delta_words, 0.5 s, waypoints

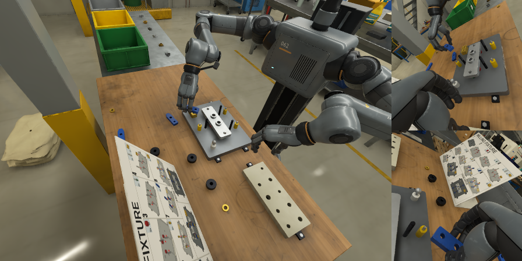R 9 501 552, -1 100 0, -26 -1 -96, 21, tips 17 27 123, 25 65 124, 6 65 124, -14 62 121. L 278 479 342, -1 100 0, 87 1 -50, 40, tips 17 -18 124, 26 -75 125, 6 -75 124, -15 -75 121. Base. Camera 626, 5 76 64, 100 -7 0

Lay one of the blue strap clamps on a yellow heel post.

R right 85 down 2 away 36 ccw 22 tipright 1 close 14t502519494i499490497m500495498r500498499 L right 20 down 11 near 63 ccw 14 close 1t500500500i500500500m500500500r500500500 B500500500
